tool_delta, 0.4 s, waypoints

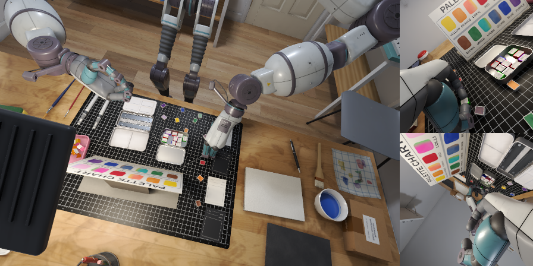R -132 406 361, 73 -64 -23, 60 77 -21, 9, tips 24 37 133, 26 78 135, 9 54 93. L 147 652 291, -1 100 -4, 37 4 93, 2, tips 24 -41 132, 27 -72 135, 9 -54 91. Base. Camera 654, 15 87 47, 99 -17 0

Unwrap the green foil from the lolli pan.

R500500501500499501501t500500500i500499501m500500500 L502498479499501501498t501491497i502509496m500501494 B500501499
